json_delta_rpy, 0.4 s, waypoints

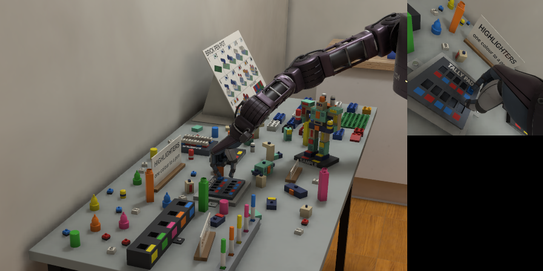R 627 12 819, -9 7 -99, 86 -50 -11, 13, tips 13 20 104, 13 55 104, 5 36 62, -9 34 56, -18 33 50. Base. Camera 969 1566 1519, -17 -92 -35, -98 18 1

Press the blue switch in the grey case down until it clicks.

{"arm": {"position": {"x": -5.1, "y": -37.0, "z": 28.3}, "rotation": {"roll": -3.4, "pitch": -4.9, "yaw": -0.5}, "grip": 0.19, "thumb": {"thumb_x": -0.1, "thumb_y": 0.1, "thumb_z": 0.0}, "index": {"index_x": -0.7, "index_y": 5.3, "index_z": 1.8}, "middle": {"middle_x": -0.1, "middle_y": 0.1, "middle_z": 0.2}, "ring": {"ring_x": -0.1, "ring_y": -0.5, "ring_z": -0.5}, "little": {"little_x": 0.2, "little_y": 0.8, "little_z": -1.0}}, "base": {"forward": 0.0, "left": 0.2, "turn_left": 0.0}}
